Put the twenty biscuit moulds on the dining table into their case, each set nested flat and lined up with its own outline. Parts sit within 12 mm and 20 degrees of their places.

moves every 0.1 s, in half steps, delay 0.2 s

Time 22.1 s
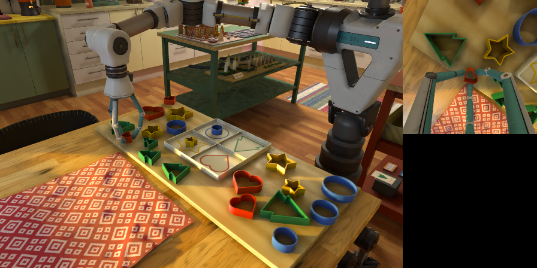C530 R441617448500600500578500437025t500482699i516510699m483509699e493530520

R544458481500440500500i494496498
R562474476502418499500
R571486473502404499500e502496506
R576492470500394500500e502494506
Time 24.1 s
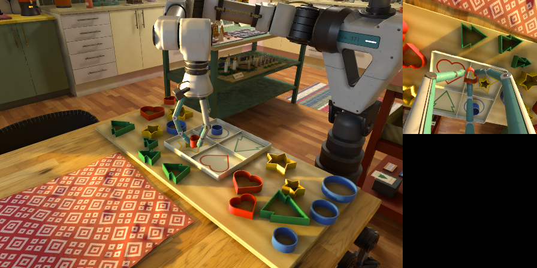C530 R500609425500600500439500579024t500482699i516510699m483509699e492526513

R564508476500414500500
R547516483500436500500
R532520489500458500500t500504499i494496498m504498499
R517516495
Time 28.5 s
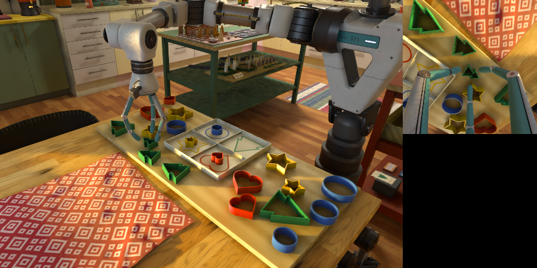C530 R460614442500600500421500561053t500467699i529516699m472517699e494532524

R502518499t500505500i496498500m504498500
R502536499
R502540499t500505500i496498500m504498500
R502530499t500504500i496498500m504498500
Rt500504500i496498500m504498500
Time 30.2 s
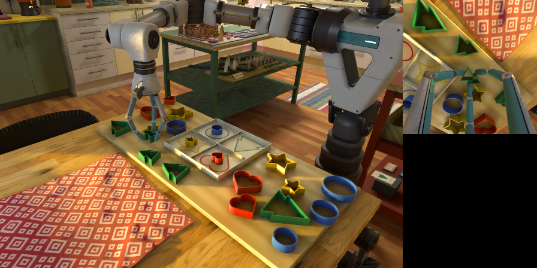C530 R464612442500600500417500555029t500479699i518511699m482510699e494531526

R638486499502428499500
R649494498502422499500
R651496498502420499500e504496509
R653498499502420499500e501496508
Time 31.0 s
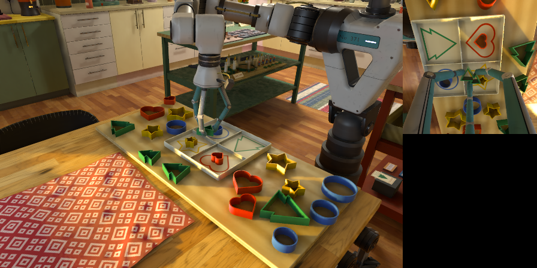C530 R514609442499600500406499466029t500479699i518511699m482511699e495529529

R622508501499436498500
R589516500501454497500
R558520499502470499500
R532516498
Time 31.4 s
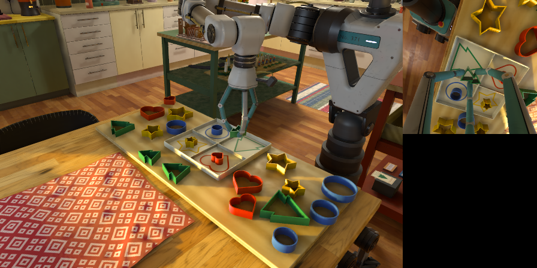C530 R532611443499600500423499436029t500479699i518511699m482511699e493528521

R515508500499494498500
hold
hold
R502498499
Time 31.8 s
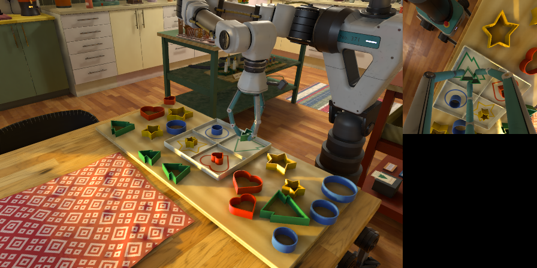C530 R536613443500600500427500431029t500479699i518511699m482511699e493529519

hold
hold
R502518499501498502500
R504536498i493494497
R504540500e497514499
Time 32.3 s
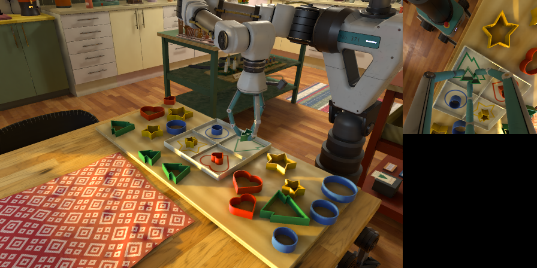C530 R536613443500600500427500432029t500479699i518511699m482511699e493529519

R502528499
R502514499499500503500
hold
Ri492496498
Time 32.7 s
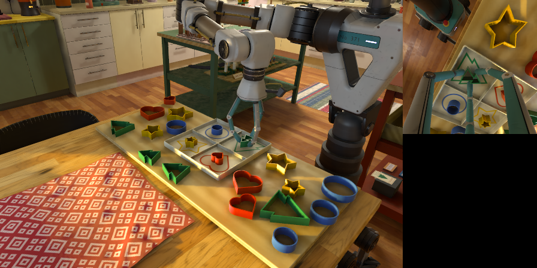C530 R536619443500600500428500431029t500479699i519510699m482511699e492531517

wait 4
R504500500
Rm507494498
hold
hold
R502500499t500503499i496498499m504497499
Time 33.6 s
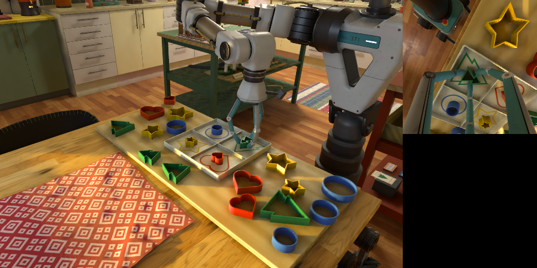C530 R536620443499600500428499431030t500479699i519511699m481511699e492531517

R502502499t500499500i500499500m501500500
Ri501500500m499501500
Rt500498500i501501500m499501500
Rt500498500i502501500m498501500
R504494498t500497500i502502500m498501500
R504478498t500492500i507504500m493504500
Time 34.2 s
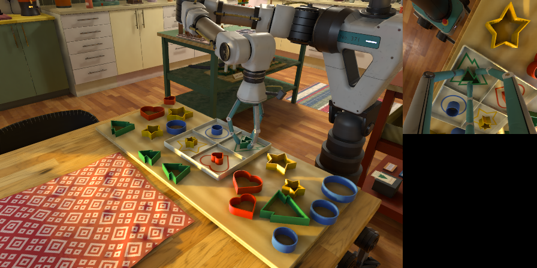C530 R536620443499600500428499431033t500477699i520511699m480512700e492531517

R504458498t500488500i511506500m489506500
R502446490500502500500t500490500i509505500
R503444477500504500500
R505456446500510500500
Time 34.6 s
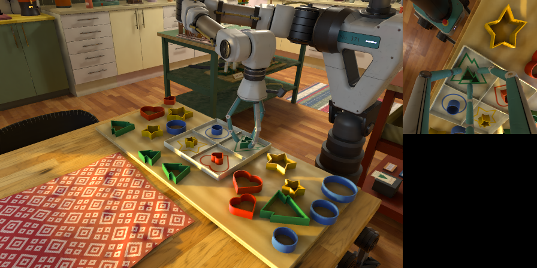C530 R536616442499600500428499431054t500466699i529517699m471517700e493529517

R508472414500514500500e492478414
R509488381500520500500e493484379
R511494361500524500500e499490362
R511496350500526500500e506494359
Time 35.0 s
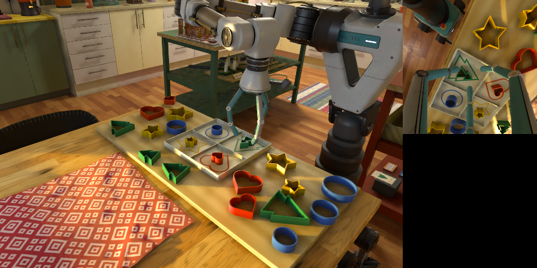C530 R537610433499600500424499435060t500463699i532518699m468518700e492525504

R512498348500526500500e514500362
R512500348498526501500e522502367
R512500348498526501500e529506373
R512498348497526499500e537508376
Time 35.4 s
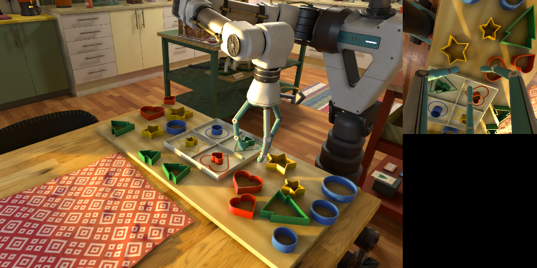C530 R539609404499600501414500449060t500463699i532518699m468518700e494524478

R512496348497526499500e545510379
R510498348498526501500
R512500352496526502500
R511504361496526502500
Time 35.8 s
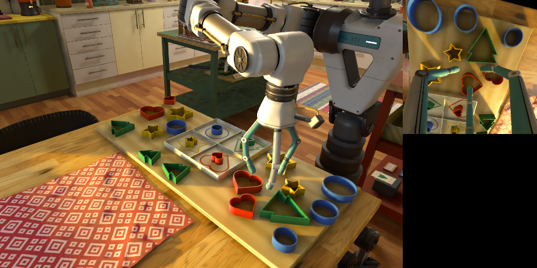C530 R541609377500600501407501464060t500463699i532518699m468518700e503525456

R510510374496522502500
R507518404498518501500
R506526432498512501500
R504520464
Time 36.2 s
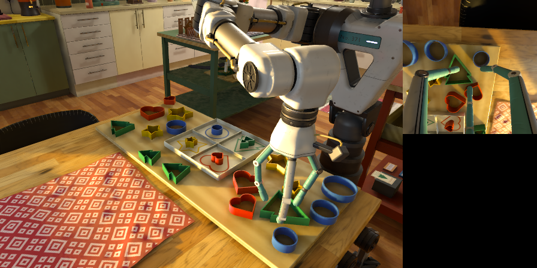C530 R543611357500600501403500476060t500463699i532518699m468518700e514529439

R502510484
hold
hold
hold
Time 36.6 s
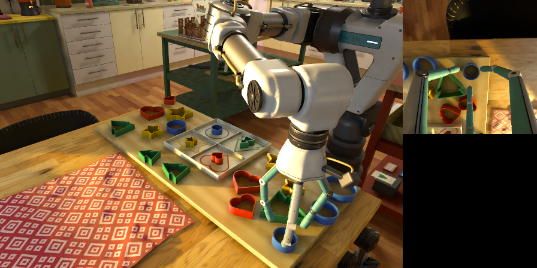C530 R543614351500600501402500480060t500463699i532518699m468518700e516531435

R503520497t500502500i498499500m501499500
R502538495t500503500i495497499m505497499
R504542494t500501500i499499500m501499500
R503528497
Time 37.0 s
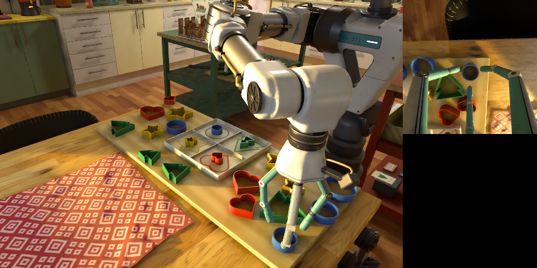C530 R543617350500600500402500479056t500465699i530517699m470517699e516533435

R504514498
R503504501
hold
hold
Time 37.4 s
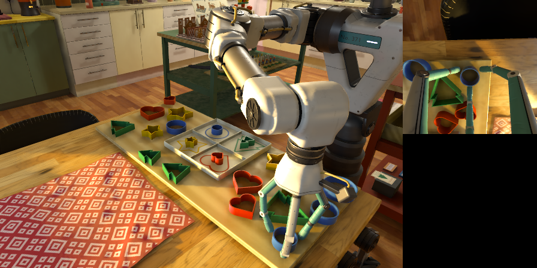C530 R543621350500600500402500479057t500465699i530517699m470517700e517535434

hold
Rt500504500i496498500m505498500
R502500499
Rt500504500i496498500m505498500
Rt500504500i496498500m504497500
Rt500504500i496498500m504497500
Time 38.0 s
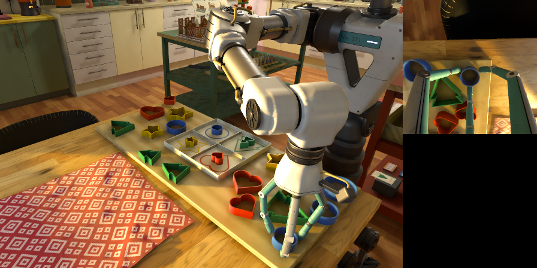C530 R543621350500600500402500479048t500469699i527515699m474515700e517535434

R503496501t500500501i499500500m501499500
R503484501t500504499i494497498m507496498
R503468501t500507498i491495497m509495497
R501452508i492495498
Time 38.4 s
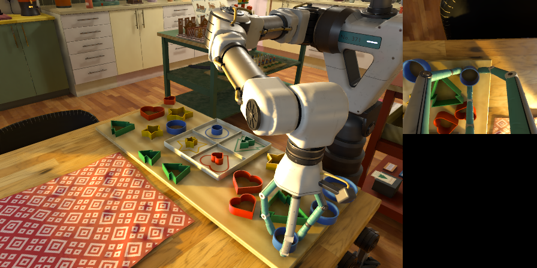C530 R543620350500600500402500479045t500470700i525515699m476514700e517535434

R498444522
R489448552
R483460583i492495498e449468571
R474474613e436472596
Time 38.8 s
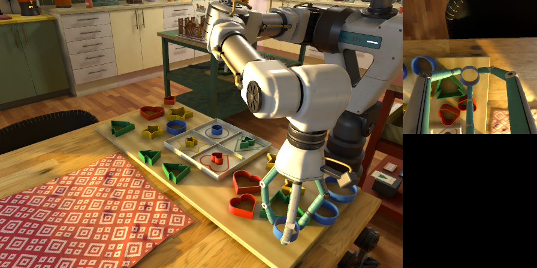C530 R542612353500600500402500479044t500471699i525514699m476514699e514530438

R471488633e431480615
R468494646e434486627
R467498648
R468498648
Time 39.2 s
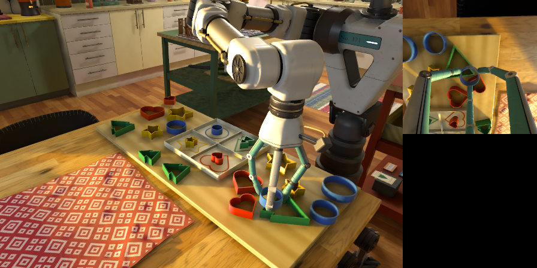C530 R536609378500600499402499479044t500471699i525514699m476514699e502525457

R468500648
R468498646
R468498648e476500649
R468496648e486502653
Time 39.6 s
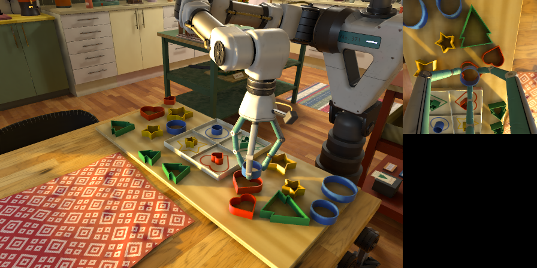C530 R530609400500600499402500479044t500471699i525514699m476514699e494525481

R468498646e497504658
R468498646
R468498646
R468498648
